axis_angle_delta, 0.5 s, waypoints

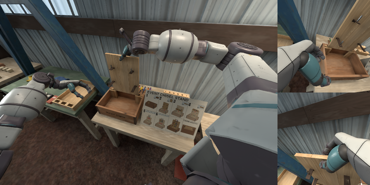R 736 -291 455, 55 45 -71, 64 -77 0, 10, tips 21 41 153, 29 72 154, 6 72 155. L 776 35 233, -63 -44 -64, -71 67 23, 69, tips 21 -14 153, 30 -103 155, 6 -103 154. Base. Head -32 44. Camera 122 -44 735, 61 -38 -69, -53 -85 0

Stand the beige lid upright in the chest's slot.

right position: -0.1 0.0 -1.0; rotation: 0.64 -0.74 0.19 0.1; gripper: 0.0; thumb: 0.5 2.3 -0.8; index: 0.0 -1.4 -0.5; middle: 0.0 -0.9 -0.4
left position: -0.1 0.0 0.1; gripper: 6.9; thumb: 0.0 0.0 0.0; index: 0.0 0.0 0.0; middle: 0.0 0.1 0.0
base: 0.0 0.0 0.0
